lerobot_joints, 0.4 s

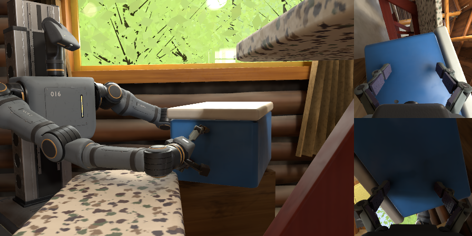R joints 58 -19 32 80 -88 -152, 581 194 519, -24 97 -1, -44 -12 -89, 106. L joints 21 62 33 157 -85 -19, 524 607 515, 81 -56 15, -21 -4 98, 106. Torso joints 151. Camera 1153 -510 696, -68 73 -10, 73 68 -2
{"right_j1.pos": 57.6, "right_j2.pos": -18.6, "right_j3.pos": 32.2, "right_j4.pos": 79.5, "right_j5.pos": -88.1, "right_j6.pos": -151.6, "right_grip.pos": 100, "left_j1.pos": 21.1, "left_j2.pos": 62.3, "left_j3.pos": 33.2, "left_j4.pos": 156.6, "left_j5.pos": -85.0, "left_j6.pos": -19.2, "left_grip.pos": 100, "t1.pos": 150.7}

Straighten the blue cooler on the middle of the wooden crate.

{"right_j1.pos": 56.7, "right_j2.pos": -19.9, "right_j3.pos": 33.3, "right_j4.pos": 79.5, "right_j5.pos": -86.8, "right_j6.pos": -151.5, "right_grip.pos": 100, "left_j1.pos": 17.5, "left_j2.pos": 62.6, "left_j3.pos": 37.5, "left_j4.pos": 160.1, "left_j5.pos": -82.8, "left_j6.pos": -18.9, "left_grip.pos": 100, "t1.pos": 151.0}
